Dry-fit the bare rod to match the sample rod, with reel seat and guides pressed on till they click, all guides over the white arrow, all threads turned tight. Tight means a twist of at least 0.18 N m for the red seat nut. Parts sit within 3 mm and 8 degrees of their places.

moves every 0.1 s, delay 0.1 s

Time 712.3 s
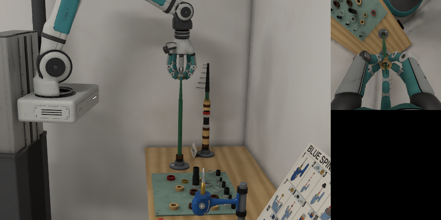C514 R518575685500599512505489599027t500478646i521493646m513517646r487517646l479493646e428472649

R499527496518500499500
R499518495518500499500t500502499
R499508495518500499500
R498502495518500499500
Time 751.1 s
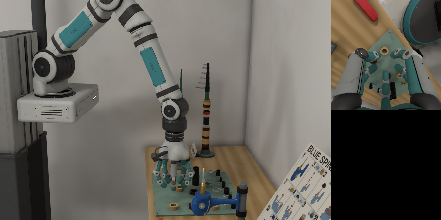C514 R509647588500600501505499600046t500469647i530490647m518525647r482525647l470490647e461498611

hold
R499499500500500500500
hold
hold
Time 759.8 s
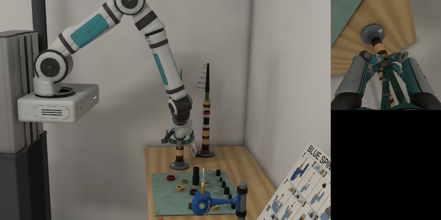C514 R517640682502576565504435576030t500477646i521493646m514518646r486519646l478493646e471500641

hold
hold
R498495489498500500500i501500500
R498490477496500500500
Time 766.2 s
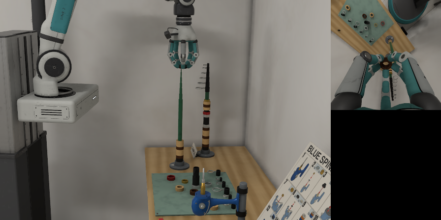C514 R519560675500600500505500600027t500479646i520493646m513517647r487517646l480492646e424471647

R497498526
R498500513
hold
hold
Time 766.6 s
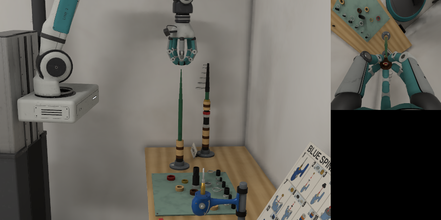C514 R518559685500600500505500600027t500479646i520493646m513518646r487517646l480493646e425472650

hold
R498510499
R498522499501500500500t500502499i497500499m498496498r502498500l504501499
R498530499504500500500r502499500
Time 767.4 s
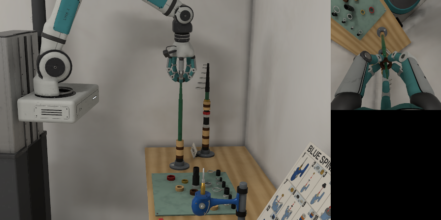C514 R518577685500599516504484599027t500478646i520493646m513518646r487518647l480493646e428472649

R499526495519500499500i499501499m498498499
R499516495518500499500
R498506495519501499500
R498501496519501499500
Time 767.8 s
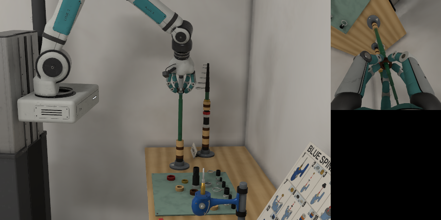C514 R518586684501590543504457590028t500478646i521493646m513518646r487518646l480493646e432474645

R498501496519500499500
R499501496519500499500l503501498
R499501496518500499500
R499501496518500499500
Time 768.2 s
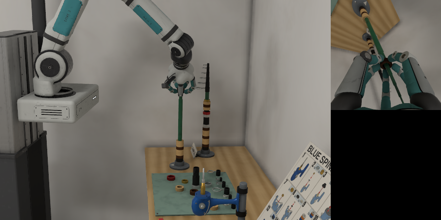C514 R518587683503574567504433574029t500479646i521493646m513519647r487519647l480493646e436475641

R498503496518500499500
R498512497513500499500
R498522498506500500500
R498526499t500499500i498500500r501498499l501501500
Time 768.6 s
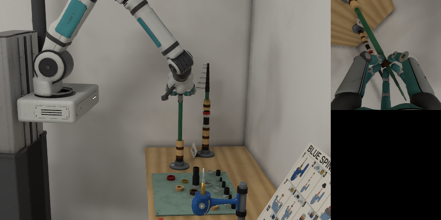C514 R517590682504558581503418558026t500480645i520494645m512517646r488518646l481493645e445479637

R499526500t500499500r501498499
R499529500498500500500
R498534500495500500500
R498542500491500500500
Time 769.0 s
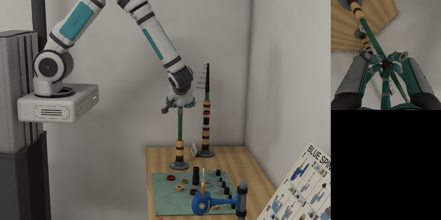C514 R518603682503559581503419559028t500479646i520493646m514518647r486518646l481493646e453484637

R499549500489500500500
R499550500488500500500i499501499
R498547500489500500500
R498538500491500500500
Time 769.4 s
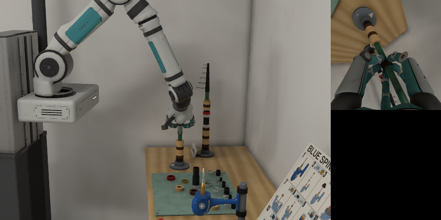C514 R518625683503571570503429571027t500479645i519493646m513518646r487517646l481494646e463492639

R499528499493500500500
R499516499496501500500t500498501i502500500m500501500r500501500l498500500
R499507499t500493501i507498501m504505500r497505500l493498501
R499502499t500490501i510497501m506508500r495508500l490497501
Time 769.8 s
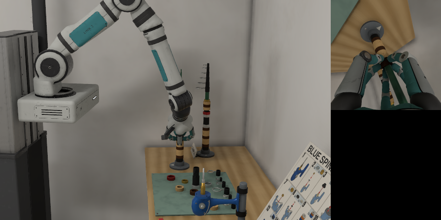C514 R517636682503576564504435576029t500478646i520493645m513518646r486518646l480494646e469498641

Rt500491501i509497501l491497501
Rt500495500
hold
R499498498t500503500i498501500m499499501r501499501l502500500
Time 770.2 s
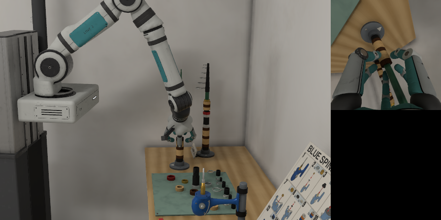C514 R517637682503577564504436576047t500468647i530490647m518525646r482525646l470491647e469498641

R498495489498500500500t500503499i497501498m498498499r501498499l504501498
R498490478496500500500t500508497i489504496m494491496r506491496l512504495
R501486465493500500500t500501500i500501500m500499500r500499500l501500500
R503485456489499500500t500504498i495502498m497495498r504495498l505502498
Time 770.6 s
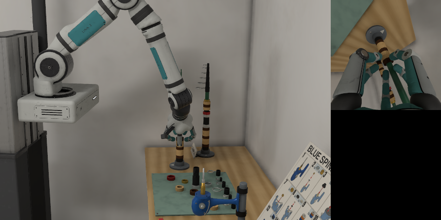C514 R517634676503579561504439579036t500474645i524492644m515521644r485521644l477492644e467496640

R508488455485499501500t500497501i504499502m502503502r498503502l495498502
R512491456482500501500l496499502
R514493457481500501500t500497502
R514493457480500501500i502499501
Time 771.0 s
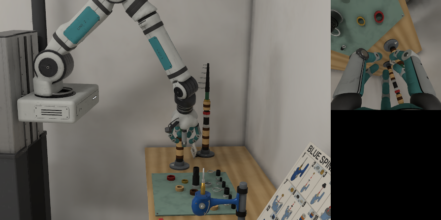C514 R521630655502591541504459591040t500472646i526492646m517522646r484522646l474491646e461491635

R515493457480500501500
R515494458481500500500
R514500459481500500500
R512508463483500501500
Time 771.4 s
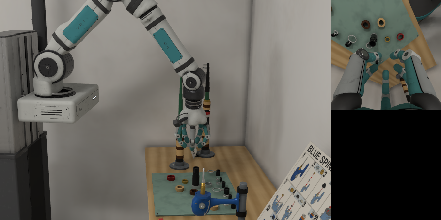C514 R528628636501599514504486599041t500471647i528491646m517523646r483523646l473491647e460490635

R507516477489500501500
R502521490495500500500
R500514497
R499504499
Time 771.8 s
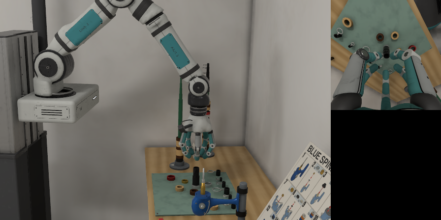C514 R531635627499600501505499600041t500471647i528491647m517523646r483523646l473491647e465494634

hold
hold
R499508501
R498517503
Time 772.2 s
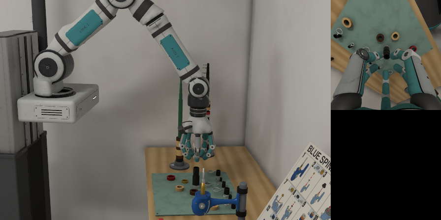C514 R531636627500600500505500600041t500471647i528491647m517523646r483523646l473491647e466495634

R498522503
R499524502t500502500i499500500m499499500r501499500l502500500
R499523500t500505500i495501500m497496500r503496500l505502500
R499519499t500509500i492503500m495494500r505494500l508503500
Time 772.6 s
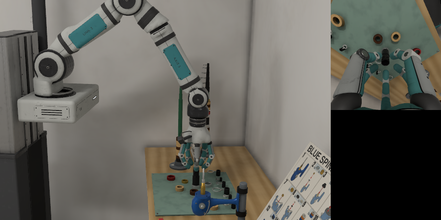C514 R531647629500600500505500600040t500472647i527491647m517523646r483523646l473491647e471500634

R498510499t500510500i490503500m494492500r506492500l510503500
Rt500506500i489504500m494491500r506491500
R499499500t500505500i495502500m497496500r503496500l506502500
Rt500504500i495501500m497496500r503496500l505502500
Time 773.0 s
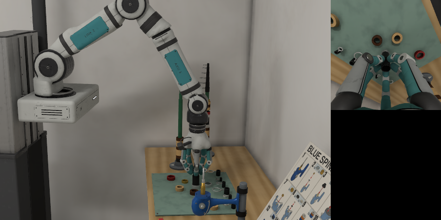C514 R531651629500600500505500600020t500482647i517495647m511514647r489514647l482494647e473504634

Rt500504498i496501497m498497497r503496497l506502497
R499498499t500506495i491503494m495493494r506492494l510503493
R499493499t500506496m494493494
R499485499r505493495l509502495
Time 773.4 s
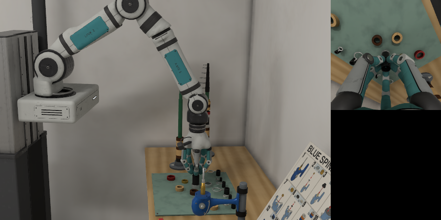C514 R531650629500600500505500600017t500483646i516495646m510513646r490513646l484495647e473504634

R499480499
R499476499m495494497
R499466500
R500456500
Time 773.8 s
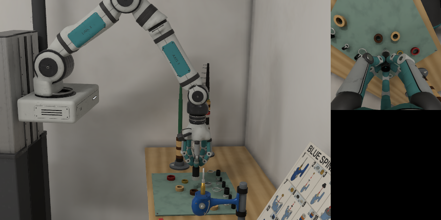C514 R531641629500600500505500600017t500483646i515495646m510513646r490513646l484495646e469499634

R499449499
R499447499
R499447499
R499447499
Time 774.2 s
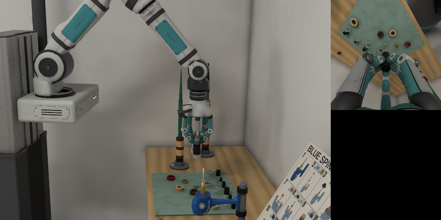C514 R531618629500600500505500600017t500483646i515495646m510513646r490513646l484495646e457487636

R500446499
R500446499
R499447500
R499447500
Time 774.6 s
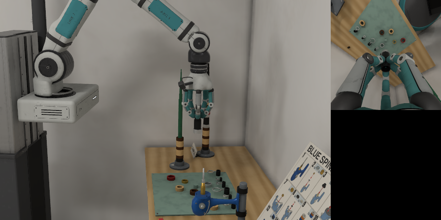C514 R531595629500600500505500600017t500483646i515495646m510513646r490513646l484495646e445479637

R500447499
R500447499
R499447499
R499446499i493503496m496493496
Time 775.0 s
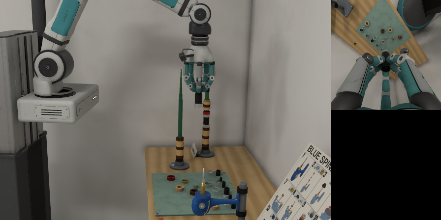C514 R531571629500600500505500600017t500483646i515495646m510513646r490513646l484495646e436475638

R499446499
R498449501
R495457514
R492468528
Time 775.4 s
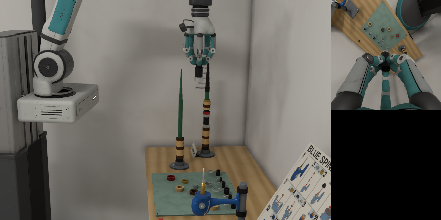C514 R530548630500600500505500600017t500483646i516495646m510513646r490513646l484495646e430473638

R490483541
R488495548
R487501551
R487501550500500500500t500506497m495494496r505494496
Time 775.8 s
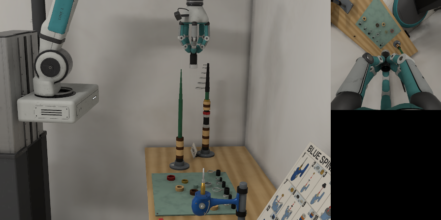C514 R526542649500600500505500600017t500483646i516495646m510513646r490513646l484495646e425471642

R486501550
R486501550
R487501548
R488501544
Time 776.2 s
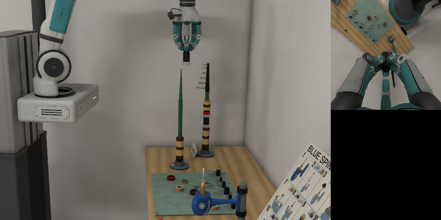C514 R521543672500600499505501600017t500483646i516495646m510513646r490513646l484495646e423471646

R491506532
R494510519
R496507507
hold
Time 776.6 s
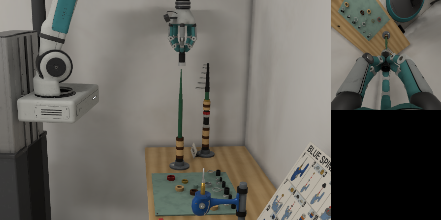C514 R518547685500600499505501600017t500483646i516495646m510513646r490513646l484495646e423471649

R499499499
hold
R499501499i494502497m495495496l509501495
R498509498t500505498i495502498m496496497r504495497l508501496
